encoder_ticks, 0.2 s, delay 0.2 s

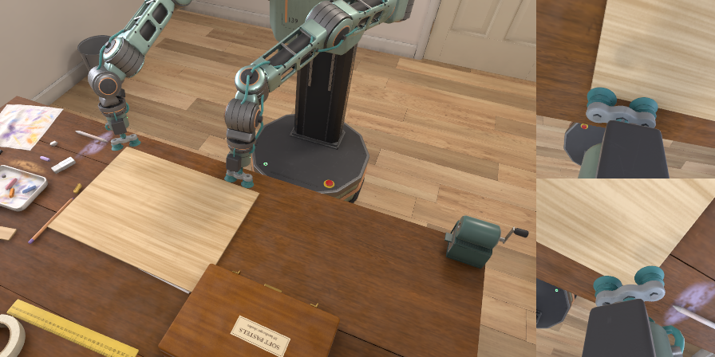R joints 106 14 24 41 30 -54 -79, 752 -317 59, 16 14 -98, 70 -71 1, 40. L joints 104 -17 18 35 30 -53 -7, 746 33 59, 22 0 -98, 0 -100 0, 40. Torso joints 542. Camera 1341 380 837, -61 -27 -75, -40 92 -1
3259,2206,2318,2520,2393,1432,1144,40,3236,1850,2255,2446,2389,1448,1969,40,542

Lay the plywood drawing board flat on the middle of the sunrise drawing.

3412,2267,2345,2744,2449,1505,1149,40,3396,1927,2392,2690,2478,1540,1932,40,541
